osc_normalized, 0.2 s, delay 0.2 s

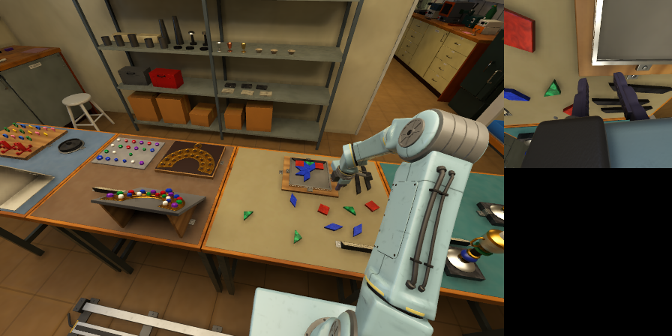R 607 -70 59, 8 0 -100, 97 25 8, 34. Base. Camera 20 198 703, 70 12 -71, 17 -99 0

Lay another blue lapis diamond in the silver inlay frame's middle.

[-0.278, -0.122, 0.000, -0.007, 0.030, 0.135, 0.04, 0.000, 0.000, 0.000]
